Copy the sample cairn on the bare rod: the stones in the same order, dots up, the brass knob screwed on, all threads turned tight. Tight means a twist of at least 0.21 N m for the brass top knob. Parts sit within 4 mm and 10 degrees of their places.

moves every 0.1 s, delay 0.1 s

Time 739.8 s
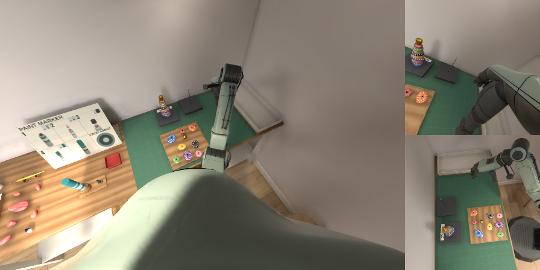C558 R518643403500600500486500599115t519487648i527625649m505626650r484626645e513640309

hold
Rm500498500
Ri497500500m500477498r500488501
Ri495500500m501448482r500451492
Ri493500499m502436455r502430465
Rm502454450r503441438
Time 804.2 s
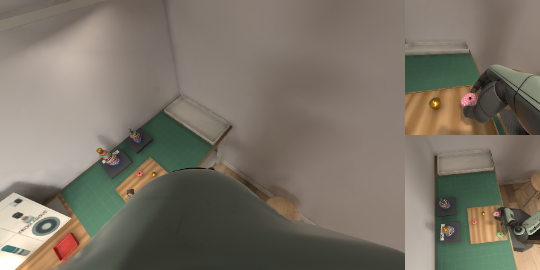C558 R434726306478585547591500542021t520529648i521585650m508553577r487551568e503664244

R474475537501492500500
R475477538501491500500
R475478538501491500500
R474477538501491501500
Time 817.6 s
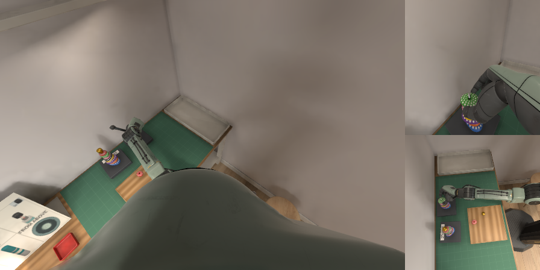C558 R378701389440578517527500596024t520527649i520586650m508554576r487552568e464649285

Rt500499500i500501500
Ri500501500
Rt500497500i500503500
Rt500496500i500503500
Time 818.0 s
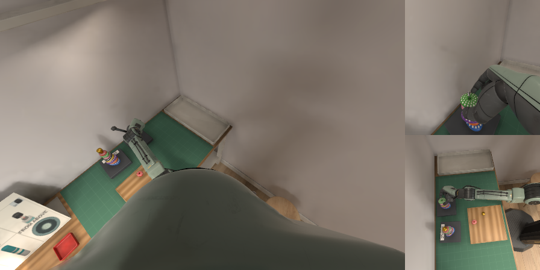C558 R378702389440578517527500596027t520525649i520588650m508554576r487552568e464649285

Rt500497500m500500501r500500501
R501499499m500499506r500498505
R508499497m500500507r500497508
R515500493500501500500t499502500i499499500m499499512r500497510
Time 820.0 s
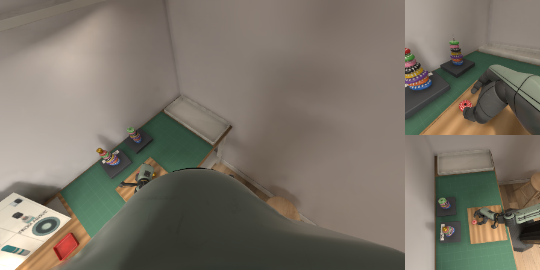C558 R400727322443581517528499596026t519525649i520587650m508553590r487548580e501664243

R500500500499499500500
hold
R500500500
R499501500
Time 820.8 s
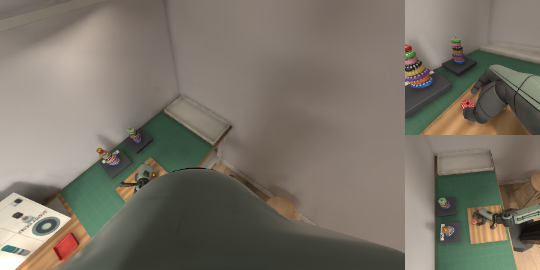C558 R397731324443581516527500596026t519525649i520587650m508553590r487548580e497664245

R496520502t500506500i500494500
R499513500
R501506499t500505500i500494500
Rt500501500i500498500
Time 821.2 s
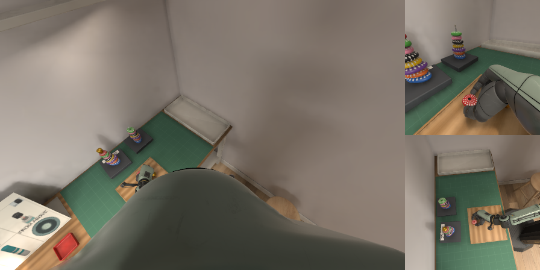C558 R396737324443581516527500596019t519529649i520583650m508553590r487548580e495664247

R500501500t500507498i501491498m500500498r500500498
Rt501511497i502487496m500499496r500500496
Rt501510498i502489497
Rt500509498i501491498m500500496r500500496
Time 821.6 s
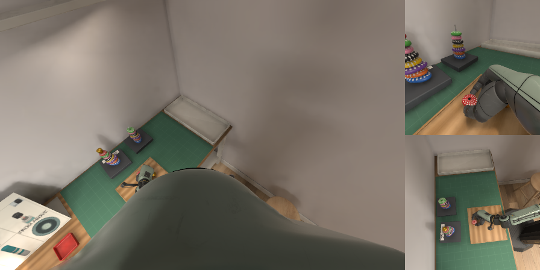C558 R396737324443581516527500596018t520530648i520581650m508552586r487548576e495664247

Rm500500496r500500497
R500499500m500500496r500500497
Rm500500496r500500497
R500498500
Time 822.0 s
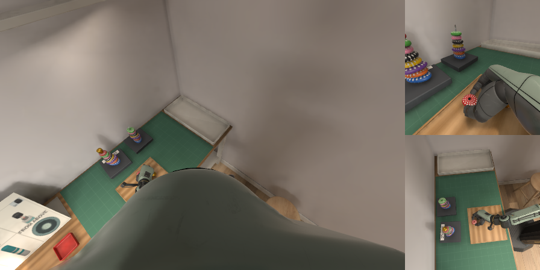C558 R396737324443581516527500596018t519530648i520581650m508552581r487549573e495664247

R500496501m500500496r500501497
R499490503
R497483507m500501497r500501497
R495476516
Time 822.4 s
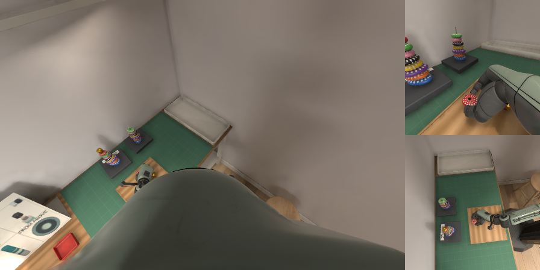C558 R396733326443581516527500596018t519530648i520582650m508553577r487550569e495664247

R492469525500501500500m500501498r500501498
R489465532
R488464536r499502499
R488465539
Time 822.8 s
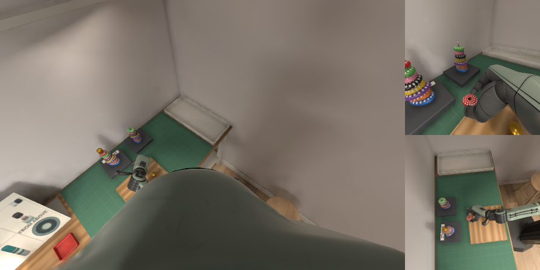C558 R391718339443581516528501596018t519530648i520582650m508554576r487551567e489663251

R488465540501501500500
R488466541
R488467542t501508498
R489469542
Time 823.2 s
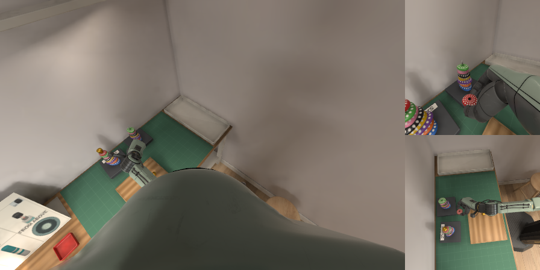C558 R385703358443581517528500596018t519530648i520581650m508554575r486552567e478660262

R489470543t502511498i502489498
R489470544500500500500t502513498i502487497
R490472544t502515497i502485496
R491478541t501517496i502483495
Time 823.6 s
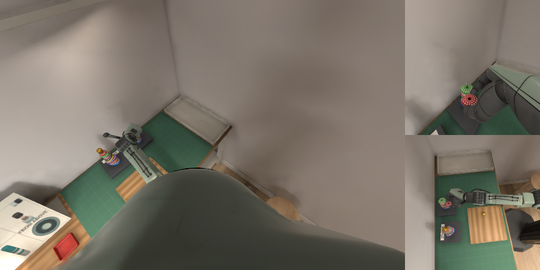C558 R381690377443581516528500596018t520530649i520581650m508554575r486552567e468654276

R492483536t502519495i503481495
R495493525500499500500t502520495
R498501515
R500502506501500500500
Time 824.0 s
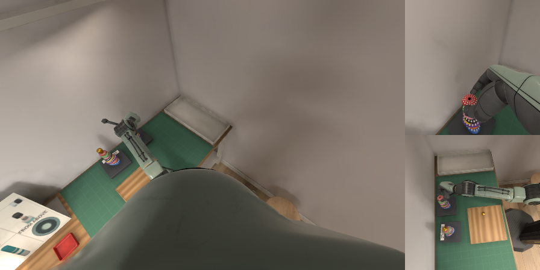C558 R378687389443581515527501596017t520531648i520581650m508554575r486552567e462648286

hold
R500500499t501516496i502483496
Rt501510498i501489498m500501500
R500501500t501508498i501492498
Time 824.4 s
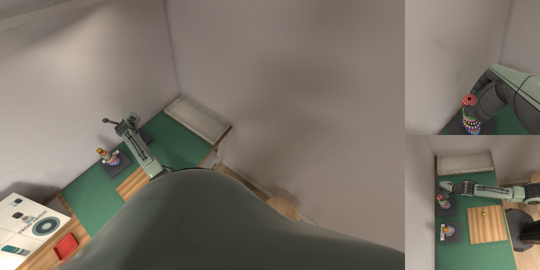C558 R378687390444581516527500596018t520531648i520581650m508554575r486552567e462648286

R501504499i501491498
R501507499
R501509499
R500510499
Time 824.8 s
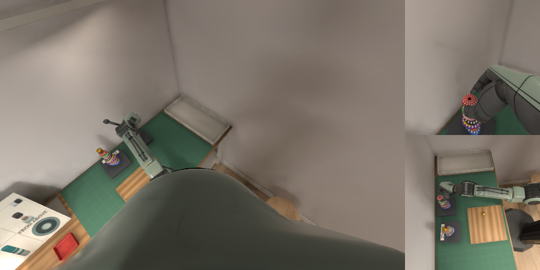C558 R378690389444581516527500596019t520530648i520581650m508554575r486552567e462648285

R500513500
R500513500t501507499i501493499
R501513500t500502500i500498500
R500511500t500499500i500501500
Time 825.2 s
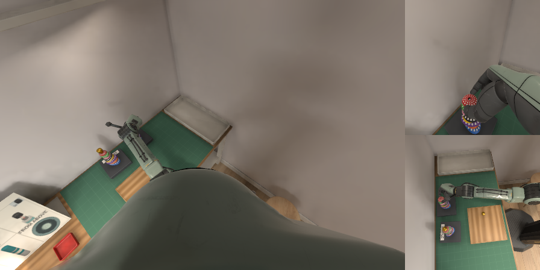C558 R378696389444581516527500596019t520530649i520582650m508554575r486552567e463648285

R500507500
Rt500499500
Rt500499500i500501500
Rt500497500i499503500
Rt500496500i499504500
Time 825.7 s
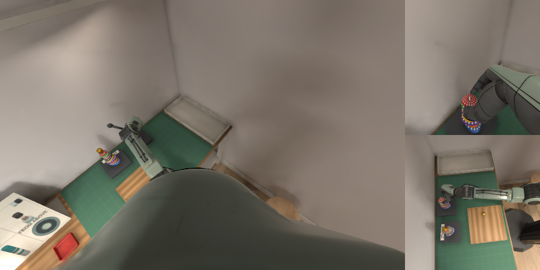C558 R378697389443581516527500596022t520528649i520583650m508555575r486552567e462648286

Rt500497500i500504500m500499503r500499502
R501499499t500499500m500498508r501497507
R503493499m500498509r501497508
R506486498i500500499m500499509r501498508
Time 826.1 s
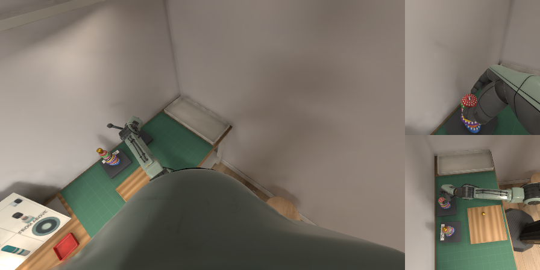C558 R378697389444581516527500596026t519525649i520588650m508553581r486549572e463648285

R508480498m500500506r500500506
R508478498i500499500m500500503r500500504
R505486499m500500502
hold
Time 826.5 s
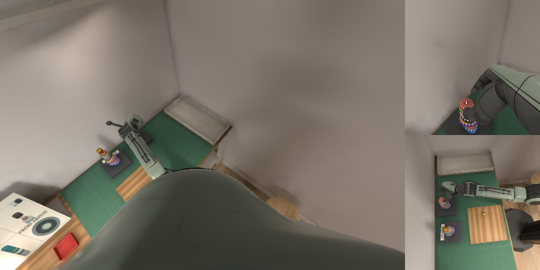C558 R381688388443581516528500596026t519525649i520588650m508552588r487549579e465650284

hold
hold
hold
R500499500t500496501i500506501m499501505
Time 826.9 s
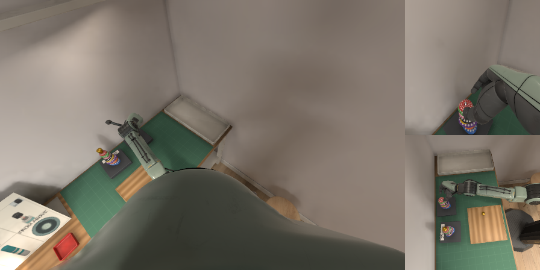C558 R382688388444581516527500596026t519525649i520587650m508552589r487549579e465650284

Rt500485502i502517502m498505524
Rt500472501i505528501m497530550
Rt500470498i508529498m499557553
Rt500478497i506517498m502566533
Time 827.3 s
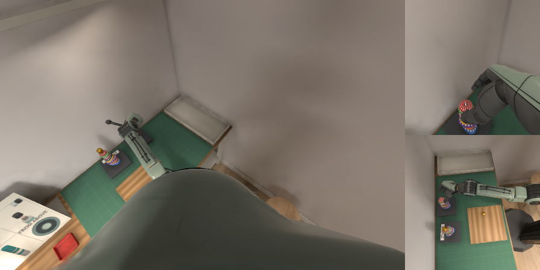C558 R381688388444581516527500596066t519504651i523611652m506567630r487549579e465650284

Rt500488497i506510497m502538511
Rm502521500
hold
Ri501504499
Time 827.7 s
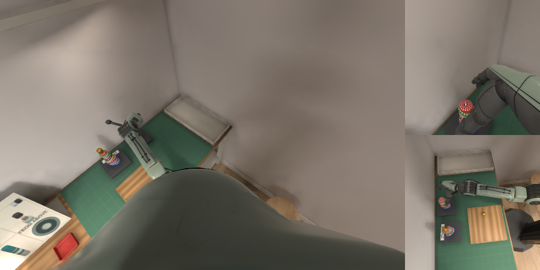C558 R381688388444581516527500596115t519487647i530621651m508622651r487549579e465650284

hold
R501500497500499499500t500509502i501499500m500496500
R502499492499496498500t500512502i500493500m500493500
R504497484499493496500t500514501i500490500m500490500
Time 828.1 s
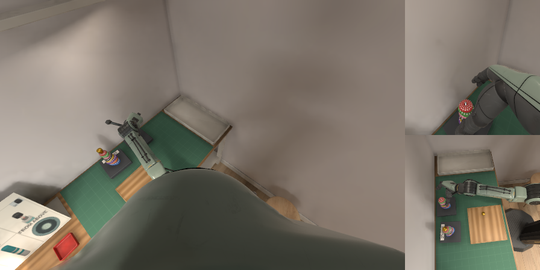C558 R382688387444582515526500597111t519491648i531620651m508623650r487549579e466650283

R506495476499489494500t500512500i500493499m500489500
R508496469499486493500t500510500i500493499m500489500
R509495467499484492500t500509500i500492500m500489500
R510494466499483491500t500510500i500490500m500489500
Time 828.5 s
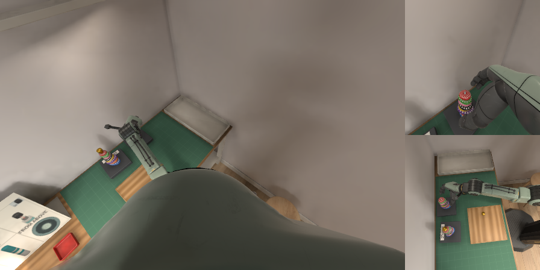C558 R385687375451587505509499600084t519507649i530609650m508609650r487549579e471654277

R510494465499483491500t500511500i500490500m500489500
R510494465500483491500t500510500i500489500m500489500
R511494466501483491500t500509500i500489500m500489500
R511494465501483491500t500508500i500489500m500489500
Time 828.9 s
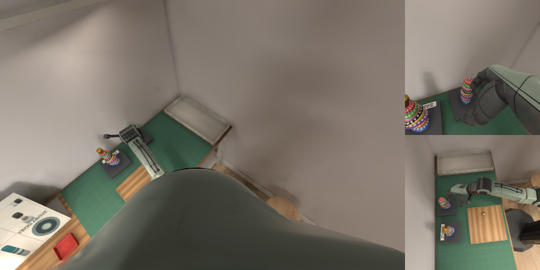C558 R390684359463593495483499599057t519519649i531596650m508595650r487549579e476658271

R511494465501483492500t500507500i500495500m500495500
R512494466502483492500t500502500i500495500m500495500
R512493465502483492500t500502500i500496500
R512493465503483492500t500503499i500496499m500497499
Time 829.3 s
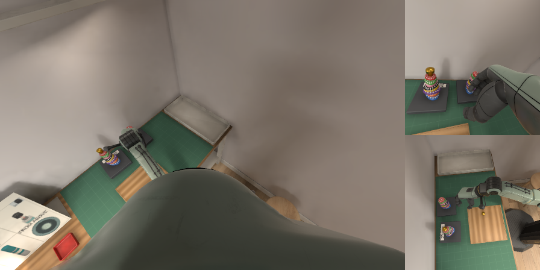C558 R396682344477597491459499591042t519526649i530587650m508587650r487549579e480660264

R513493466503483492500t500501500i500498500m500499500
R513493465504483492500t500501500
R513493465504483493500
R513494467504484494500
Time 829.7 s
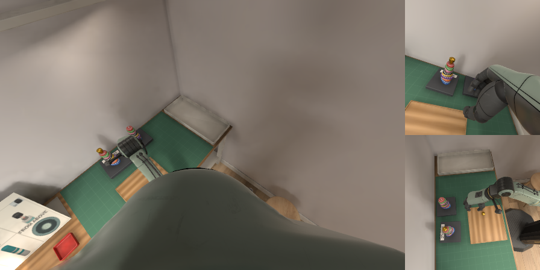C558 R403678328491599494437499577038t519527649i530585650m508585650r487549579e486662257

R513494469504485494500
R511495474504487495500
R507496482502491497500
R504498490501495498500
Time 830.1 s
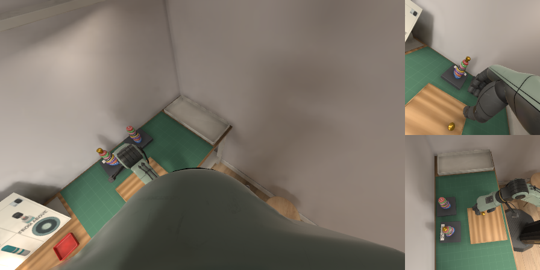C558 R408676316499600500422499563038t519528649i530585650m508585650r487549579e490663252

hold
hold
hold
hold
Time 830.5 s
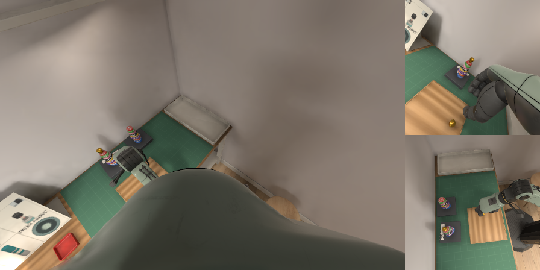C558 R409676315500600500420500560038t519528649i530585650m508585650r487549579e491663252

R500501500
R500505500e500505500
R500511500e500511500
R500516500e499517501
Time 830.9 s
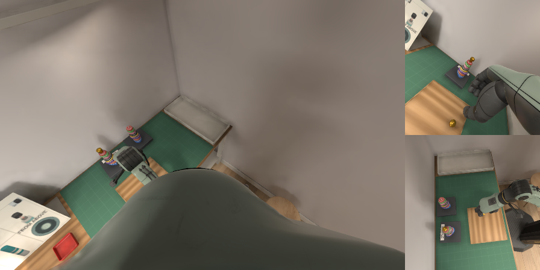C558 R409676315500600500420500560038t519528649i530585650m508585650r487549579e491663252

R500519500e500520500
R500523500e501521499
R500526500e502521498
R500524500e501521499
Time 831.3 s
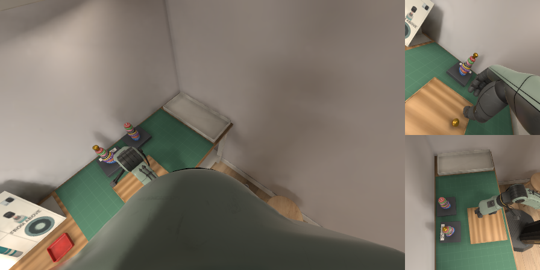C558 R409677315500600500420500560038t519528649i530585650m508585650r487549579e491663251

R500520500e500520500
R500519500e500520500
R500521500e500520500
R500520500e500520500
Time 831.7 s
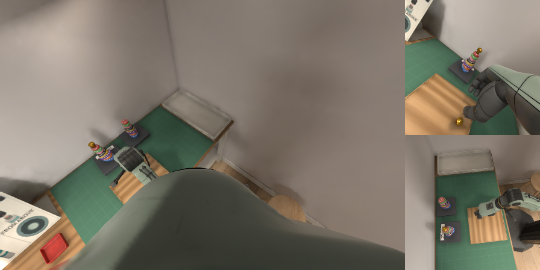C558 R409677315500600500420500560038t519528649i530585650m508585650r487549579e491663251

R500519500e500520500
R500520500e500520500
R500521500e500520500
R500519500e500520500
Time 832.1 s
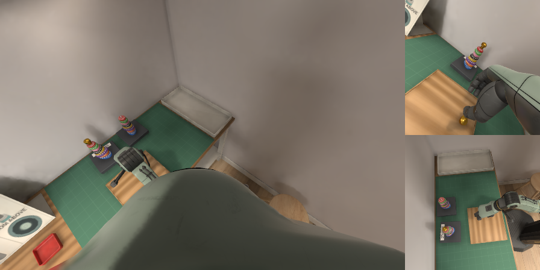C558 R409678315500600500420500560038t519528649i530585650m508585650r487549579e491663251

R500518500e500520501
R500519500e500520500
R500520500e500520500
R500520500e500520500
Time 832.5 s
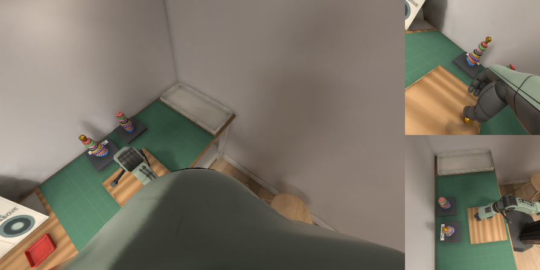C558 R409677315500600500420500560038t519528649i530585650m508585650r487549579e491663251

R500520500e500520500
R500519500e500520500
R501516500e499520501
R500511500e497518503
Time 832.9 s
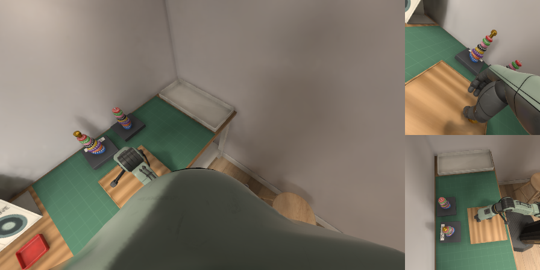C558 R409677315500600500420500560038t519528649i530585650m508585650r487549579e491663251

R500506500e498510502
hold
hold
hold
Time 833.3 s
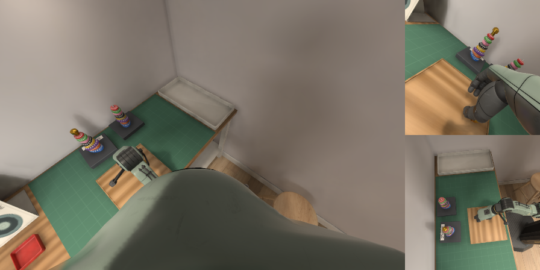C558 R409675315500600500420500560038t519528649i530585650m508585650r487549579e491663252

hold
R506501503500501500500
R514501508500502500500
R523500513500505500500
R529500515500506500500
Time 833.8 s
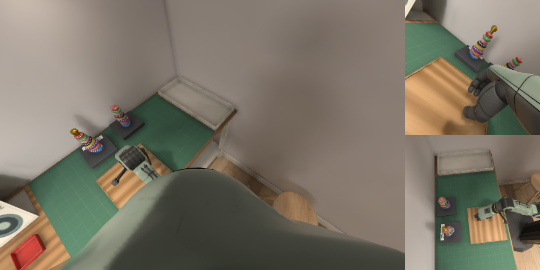C558 R413676317500600500422500562038t519528649i530585650m508585650r487549579e493664251

R525501513500505500500
R516501509500504500500
R508501505
hold
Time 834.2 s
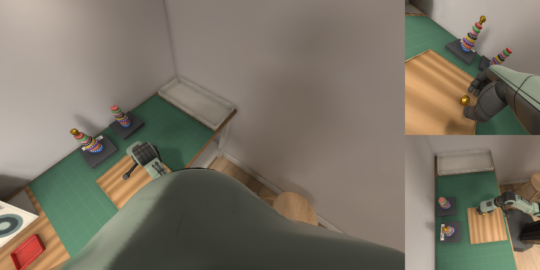C558 R422676322499600500427500568038t519528649i530585650m508585650r487549579e495664249

hold
hold
R495503500
R491508501
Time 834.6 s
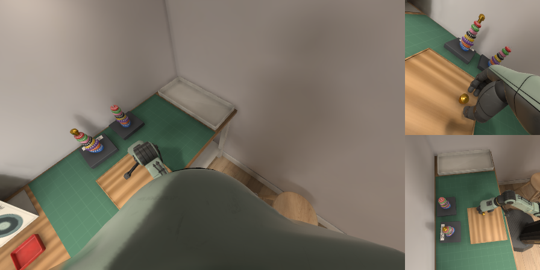C558 R422676323500600500427500568038t519528649i530585650m508585650r487549579e495664249

R491515501
R494519500t500502500i500498500m500498500
R497517500t500505500i500494500m500495500
R499511500t500505500m500495500
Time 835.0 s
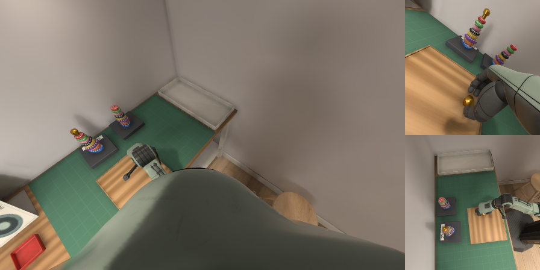C558 R419684323500600500427500568034t519530649i530582650m508583650r487549579e496664248

R500505500t500505500i500494500m500495500
Rt500499500i500494500m500495500
Rt500499500i500494500m500495500
Ri500494500m500498500
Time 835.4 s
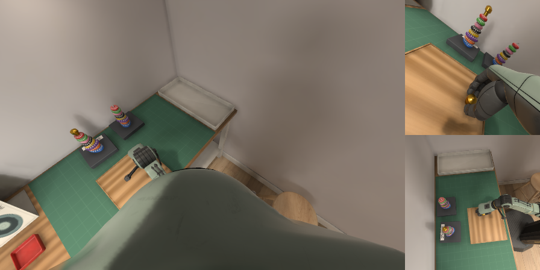C558 R419685323500600500427500568026t519531649i531575650m508577650r487549579e496664247

Rt500505499i500498499m500499499
Rt501511498i500498499m500498499r500500497
R500499500t501513497i499497498m500496498r500500496
R498494502500499500500
